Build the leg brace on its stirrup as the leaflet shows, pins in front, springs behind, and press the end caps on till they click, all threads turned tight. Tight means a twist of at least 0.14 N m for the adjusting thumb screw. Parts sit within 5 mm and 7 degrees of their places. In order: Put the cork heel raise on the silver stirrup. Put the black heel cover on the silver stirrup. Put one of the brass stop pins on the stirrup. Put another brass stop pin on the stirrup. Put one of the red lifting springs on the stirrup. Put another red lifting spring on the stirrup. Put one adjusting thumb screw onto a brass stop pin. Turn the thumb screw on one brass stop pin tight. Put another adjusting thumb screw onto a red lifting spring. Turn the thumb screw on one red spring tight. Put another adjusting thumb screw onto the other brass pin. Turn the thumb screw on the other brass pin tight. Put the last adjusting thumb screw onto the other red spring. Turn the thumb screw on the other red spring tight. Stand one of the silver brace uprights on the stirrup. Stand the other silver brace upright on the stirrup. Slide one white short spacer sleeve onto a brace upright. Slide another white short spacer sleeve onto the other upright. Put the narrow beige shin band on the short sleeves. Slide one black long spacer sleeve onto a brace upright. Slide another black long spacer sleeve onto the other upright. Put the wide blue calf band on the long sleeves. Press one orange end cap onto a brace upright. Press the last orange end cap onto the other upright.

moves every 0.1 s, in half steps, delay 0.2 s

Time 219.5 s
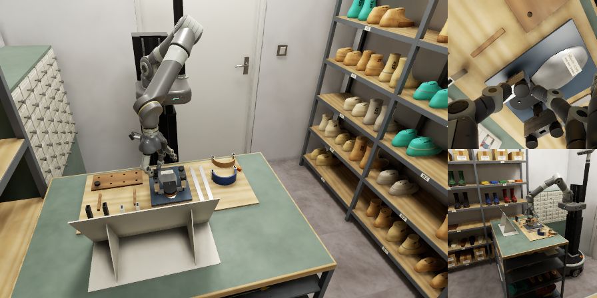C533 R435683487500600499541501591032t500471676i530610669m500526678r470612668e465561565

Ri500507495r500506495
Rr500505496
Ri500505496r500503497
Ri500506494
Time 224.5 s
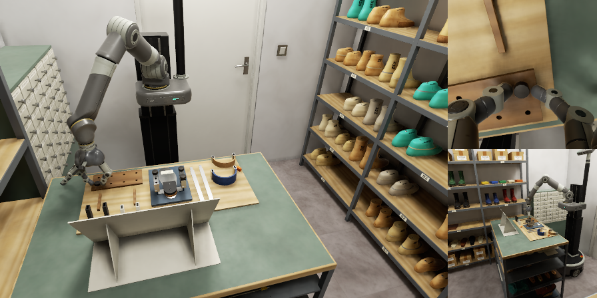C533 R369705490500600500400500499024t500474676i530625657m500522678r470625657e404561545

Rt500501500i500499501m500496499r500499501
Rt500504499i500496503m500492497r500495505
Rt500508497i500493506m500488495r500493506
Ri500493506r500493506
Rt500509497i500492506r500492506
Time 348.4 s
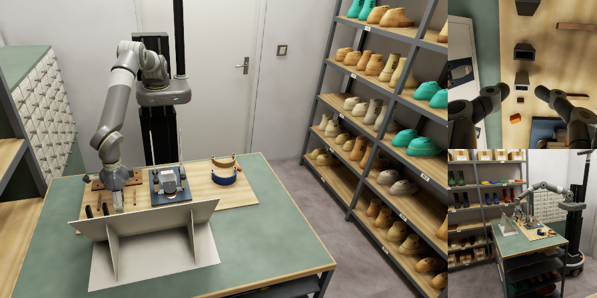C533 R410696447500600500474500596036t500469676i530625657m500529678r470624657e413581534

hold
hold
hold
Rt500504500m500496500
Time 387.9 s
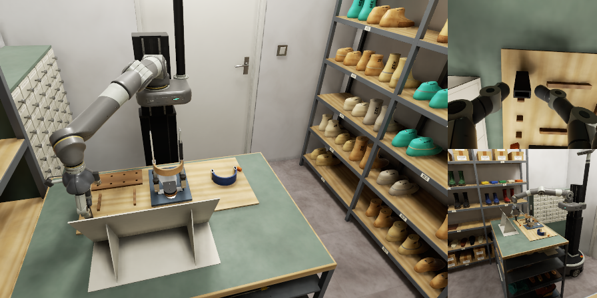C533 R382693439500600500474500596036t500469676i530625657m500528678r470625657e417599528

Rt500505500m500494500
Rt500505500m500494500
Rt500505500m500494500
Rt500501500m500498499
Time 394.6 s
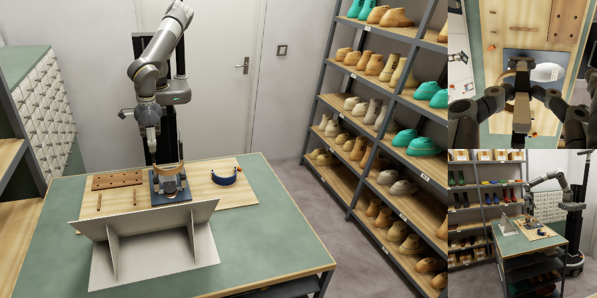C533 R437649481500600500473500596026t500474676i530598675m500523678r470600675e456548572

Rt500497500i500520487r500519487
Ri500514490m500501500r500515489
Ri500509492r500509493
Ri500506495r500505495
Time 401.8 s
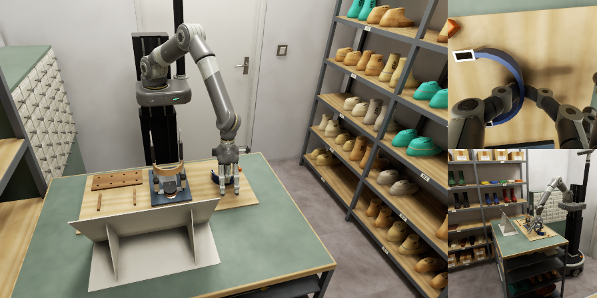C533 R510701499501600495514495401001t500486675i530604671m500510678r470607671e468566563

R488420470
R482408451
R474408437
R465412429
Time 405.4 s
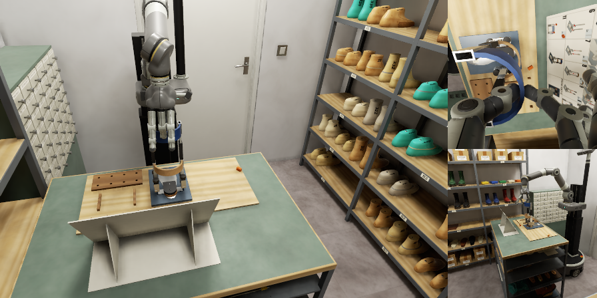C533 R452630468501600495512495401001t500486675i530595676m500510678r470603674e433542566

R499530501
R500522500
R500510500
hold
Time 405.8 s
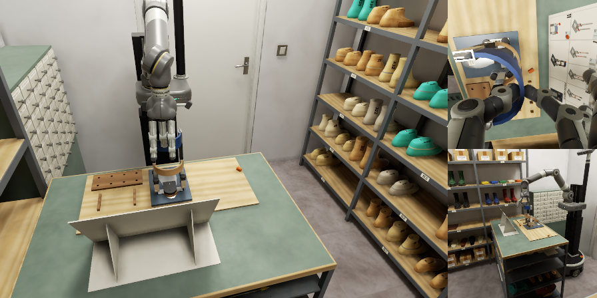C533 R452638468501600495512495401001t500486675i530595676m500510678r470603674e433543565

hold
R500500500t500507497m500489495r500503498
Rt500501500m500499500r500501500
Rt500498500m500501500
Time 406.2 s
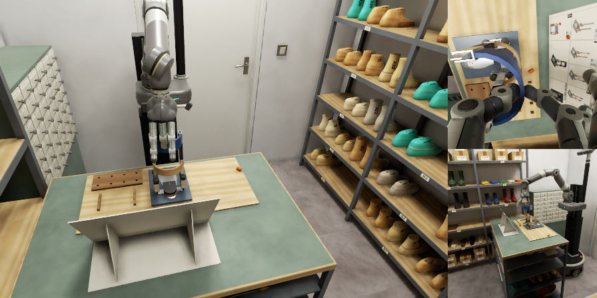C533 R452638468501600495512495401001t500486675i530595676m500510678r470603674e433543565

Rt500497500m500502500
Rt500496500m500503500
Rt500493500i500508496m500508500r500506496
Ri500516492m500508500r500513491
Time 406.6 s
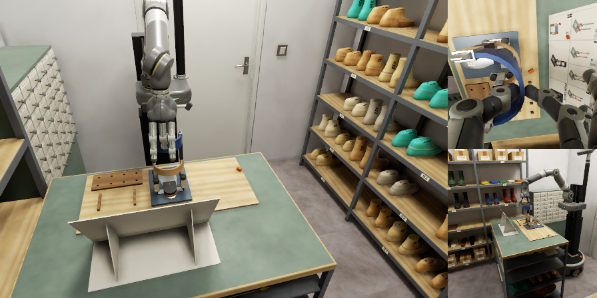C533 R452638468501600495512495401007t500483676i530595676m500513678r470603673e433543565

Rt500496500i500522487r500513491
Ri500519488r500512491
Ri500514490r500510491
Ri500508493r500508493
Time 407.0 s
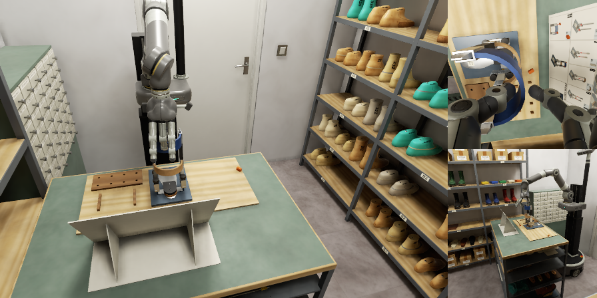C533 R452638468501600495512495401019t500478676i530616664m500520678r470616664e433543565

Ri500504496r500506495
Ri500502498
Ri500503497r500501499
Ri500503497
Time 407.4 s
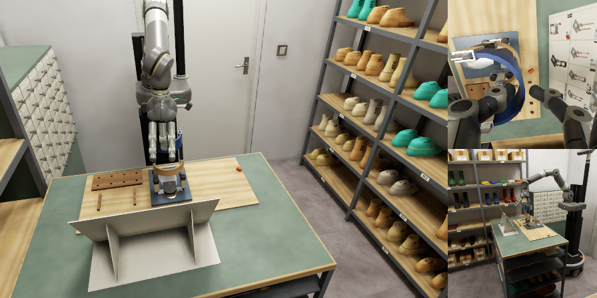C533 R452638468501600495512495401020t500477676i530620661m500521678r470625657e433543565

R500492500i500505496
R500478500i500503497
R501466499500502500500
R503458494500504500500i500505496
R507464478500508500500i500505496
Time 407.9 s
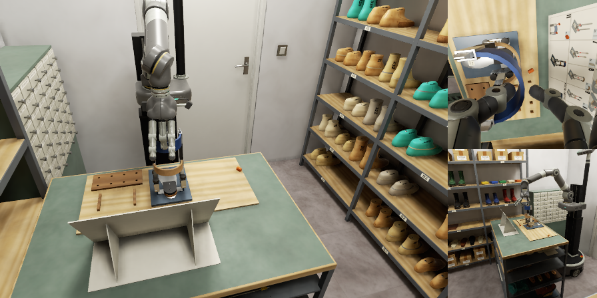C533 R452635468501600495511495401020t500477676i530620661m500521678r470624657e433542566

R512478454501516501500
R511500438501526501500
R506522432501536501500
R494542443500550503500t500493500i500501499m500507500
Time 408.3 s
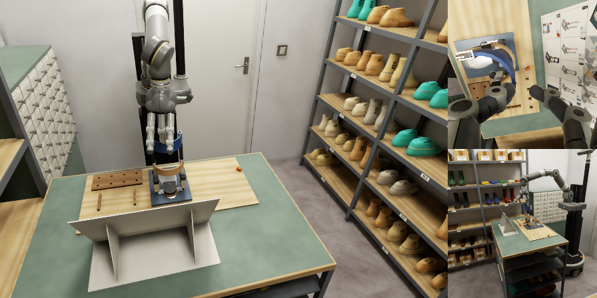C533 R454628461500600495502495400020t500477676i530624658m500521678r470624657e435549559

R483562455501568504500
R479574471503582506500
R475576482505590506500
R473572492505594506500
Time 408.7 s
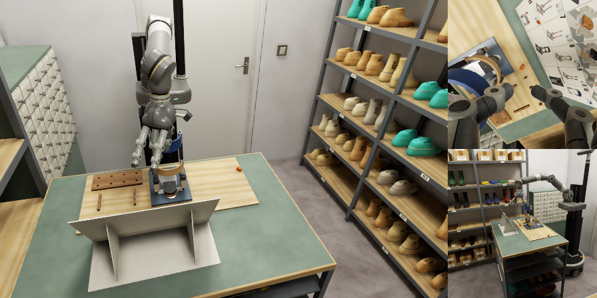C533 R452639450495600498458496409030t500472676i530625657m500526678r470624657e440564547

R473570498507594505500
R476568500508594503500
R474570502510594502500
R474574505510594499500
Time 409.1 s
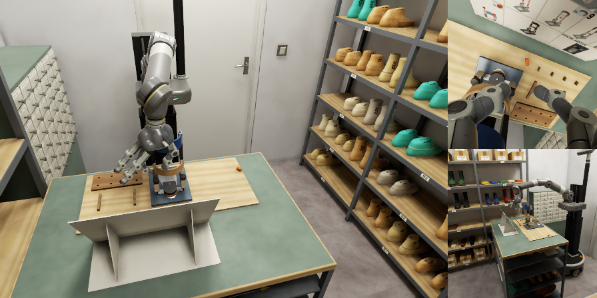C533 R446655448493599508409497459034t500471676i530625657m500527678r470624657e441578539

R474580507510594496500
R473590509509590495500
R474602510507582493500
R477606510506566495500
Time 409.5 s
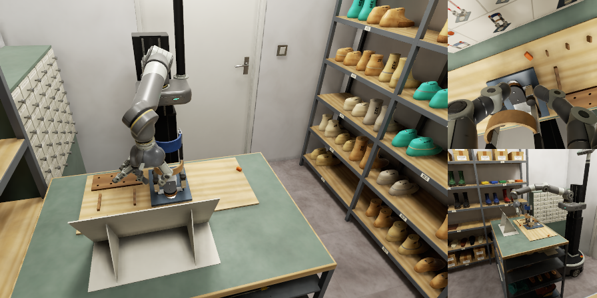C533 R441672450504598518405498531034t500471676i530625657m500528678r470624657e437588534

R484604509502544496500
R491584505500526497500
R497556503499514499500
R497530500499506499500
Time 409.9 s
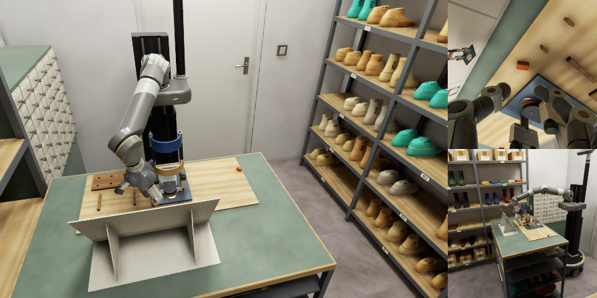C533 R437695452516597518427499569034t500471676i530625657m500528678r470624657e434595532

R500512500500502500500
hold
hold
hold
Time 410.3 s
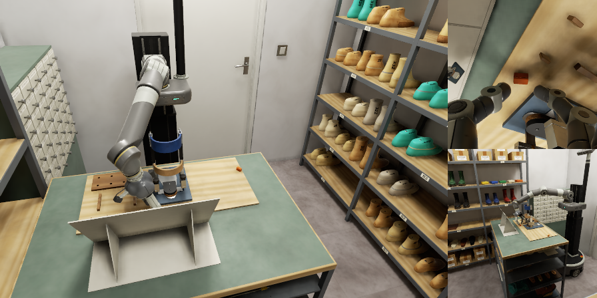C533 R437701452517597517431500572034t500471676i530625657m500528678r470624657e434597531

R499498501
Re493492501
R500500500e477488499
Re472488499
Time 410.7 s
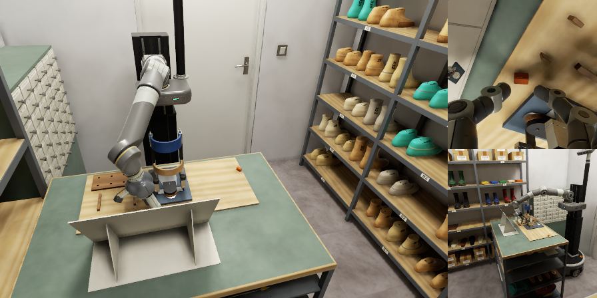C533 R437701452517597517431500572034t500471676i530625657m500528678r470624657e434596531

Re470490497
Re469490499
Re472492499
Re472494499
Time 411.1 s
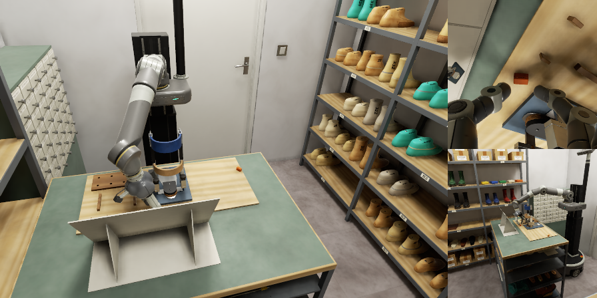C533 R437701452517597517430500572034t500471676i530625657m500528678r470624657e427594531

Re470496497
Re472496499
Re475498499
hold
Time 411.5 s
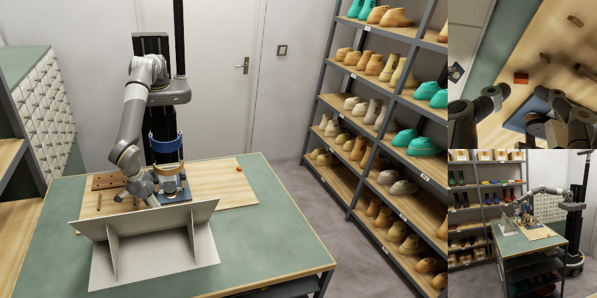C533 R437701452517597517430500572034t500471676i530625657m500528678r470624657e421593530

hold
hold
R500510500500502500500
R500522497500504500500
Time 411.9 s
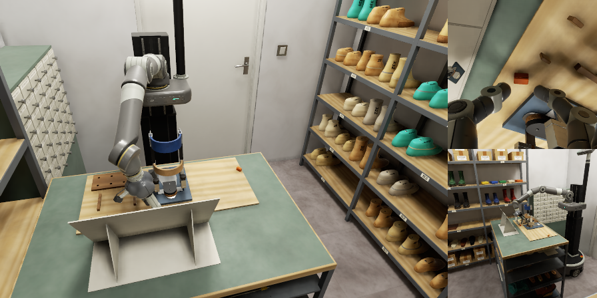C533 R437701452517597517430500572034t500471676i530625657m500528678r470624657e419593530

R500528497
R501526499
R500516500
hold
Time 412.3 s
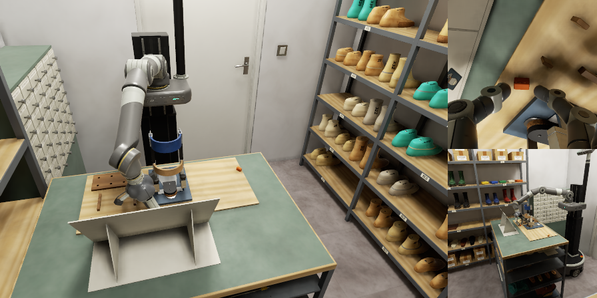C533 R437706452517597517432499573034t500471676i530625657m500528678r470624657e419597529

hold
Rt500503500m500496500
R500500500500502500500t500504500m500495500
Rm500495500
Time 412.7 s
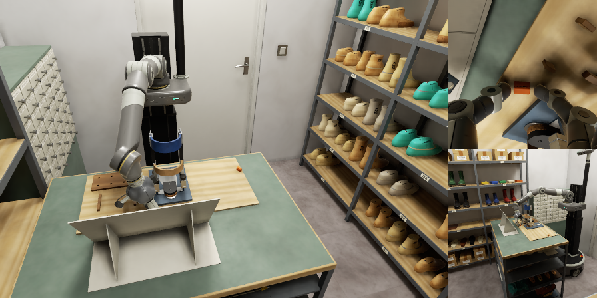C533 R437707452518597517432500573033t500471676i530625657m500527678r470624657e419597529

Rt500504500m500495500
Rt500504500m500495500
Rt500504500m500495500
R499502501t500501500m500498500
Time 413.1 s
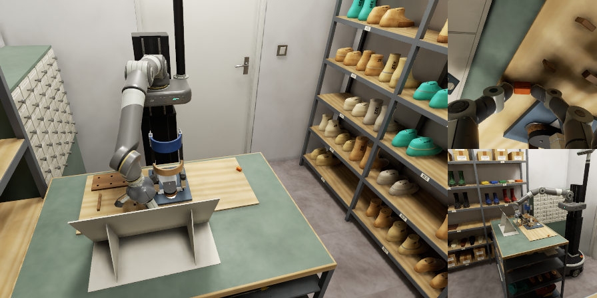C533 R437707452518597516432500574024t500474676i530625657m500521678r470624657e419597529

Rt500507497i500497502m500488495r500497502
Rt500516494i500494505m500476489r500493506
Rt500522491i500493506m500468484r500493506
Ri500492506r500492506
Ri500492506r500492506
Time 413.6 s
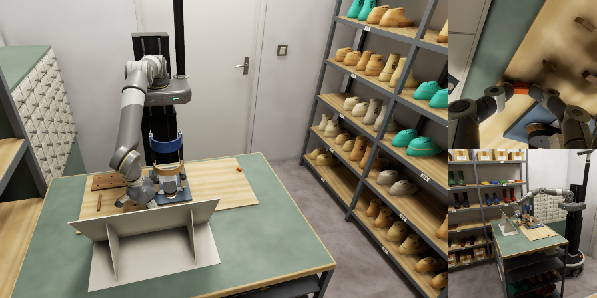C533 R437707452518597516432500574019t500476675i530620661m500518677r470619661e419597529

R500500500t500516494i500492506m500477490r500492506
Rt500510497i500492505m500485495r500492505
Ri500492505r500492505
R500498500t500514495i500492505m500480492r500492505
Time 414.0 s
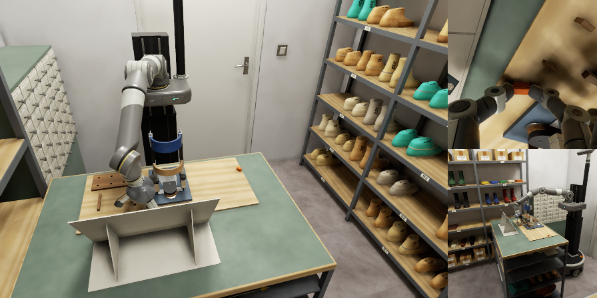C533 R437707452518597516432500574019t500476675i530612667m500518677r470610668e419597529

R503486500t500516494i500492505m500476489r500492505
R503468500t500518493i500492505m500473487r500492504
R501438501500502500500t500520492i500492505m500470485r500493503
R496410504500504500500t500515495i500491504m500478491r500494503
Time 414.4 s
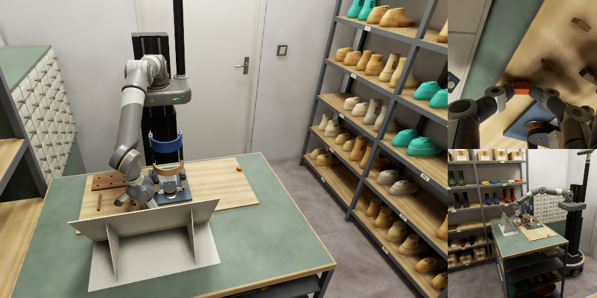C533 R437704452518597517432500574019t500476675i530605671m500519678r470601674e419594530

R491390505500508500500t500511497i500493504m500483494r500495502
R488382511500512500500t500510497i500495502m500485494
R485380516500518500500t500512496i500496502m500481492r500498501
R481380523501524499500t500514495i500498501m500478491e484418542
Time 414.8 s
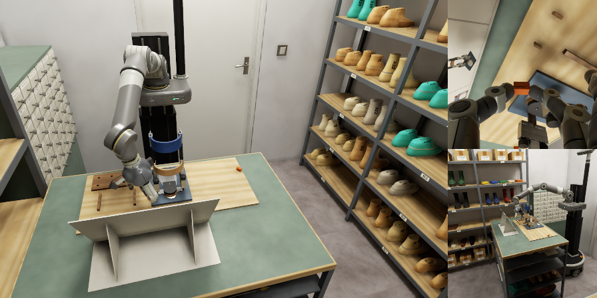C533 R435681453519597514437501578019t500476675i530597676m500519678r470594677e419578535

R478382529503528500500t500517494m500475489r500501500e484420547
R475386534503530500500t500519493m500472487
R476388541503528500500t500521492m500469485
R480390552503526500500
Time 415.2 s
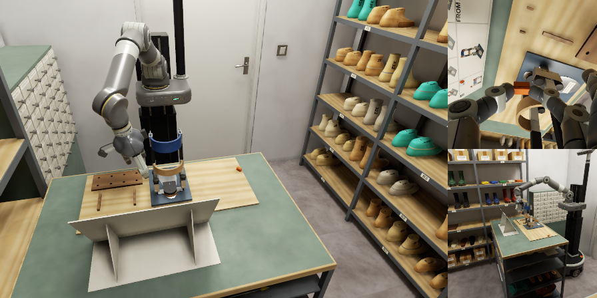C533 R431655459522597510454501589019t500477675i530595677m500519678r470594677e416559546

R488394560501522501500
R502402567501518501500
R522418565503512500500
R536436557503506500500
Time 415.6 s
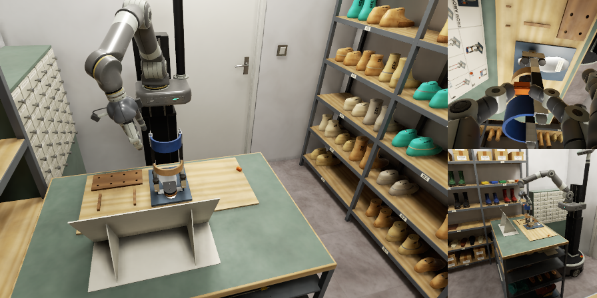C533 R428632472523597506471501596018t500477675i530595677m500519678r470594677e416542563

R537462537503502500500
R529482520
R515496508t500518493i500499500m500472487
Rt500512496i500498500m500480492r500498501
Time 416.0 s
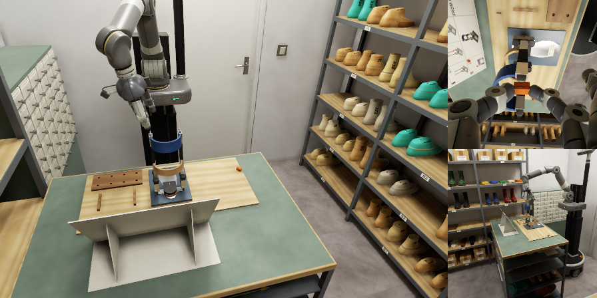C533 R435622481523597506474501596018t500477675i530595677m500519678r470594677e419535573

Rt500508497m500486495
Rr500499500
Ri500501500
R500510497503500500500r500501499
R502522496506500500500
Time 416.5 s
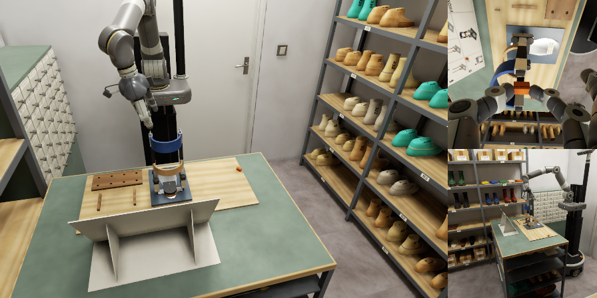C533 R436622481523597506473500596020t500476675i530593677m500519678r470593677e419535573

R502528496507500502500
R500526497
R500520500
R500516500
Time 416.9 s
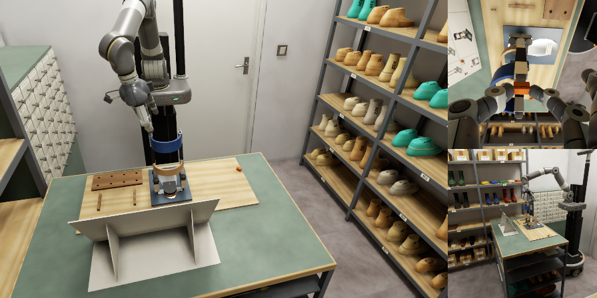C533 R436628480522597510473496596020t500476675i530594677m500519678r470594676e420538569

R500516500
R500514500
R500512500
R500514500t500511496i500501499m500482493r500501500
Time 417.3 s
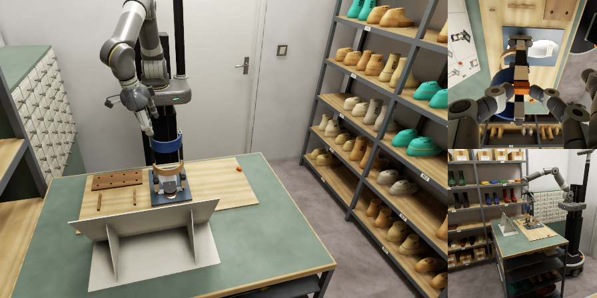C533 R436631480523597510473496596019t500476675i530594677m500519678r470594676e420538568

Rt500513495m500479491
Rt500515495m500476490
Rt500517494m500473488
Rt500519493m500470486
Rt500520492m500469485
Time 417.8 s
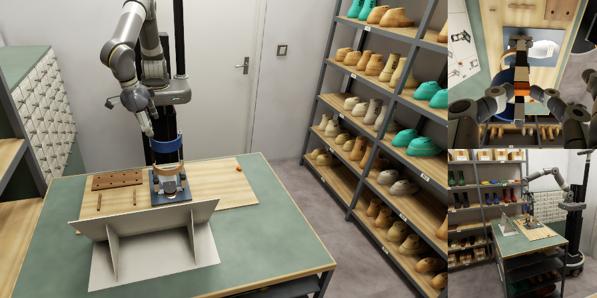C533 R436631480523597510473496596018t500477675i530595676m500519677r470595676e420538568

R500500500
R500490500
R500480500
R500472500t500515495i500499501m500476490r500499500
R500472500t500509497i500497502m500485494r500497501e491496502
R500476500t500508497i500498501m500486495r500498501
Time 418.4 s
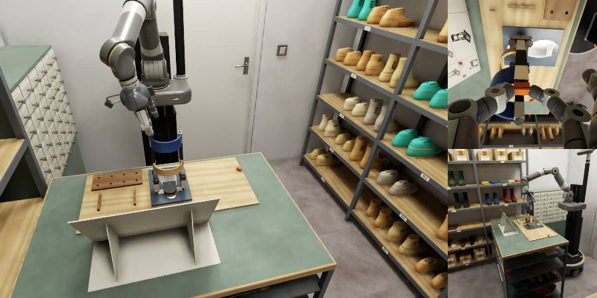C533 R436629480523597510474496596018t500477675i530595676m500519677r470595676e420538569

R500486500t500510497i500499500m500484494r500501500
Rt500512496i500501499m500481493
R500500500t500515495m500478491
Rt500517494m500475489
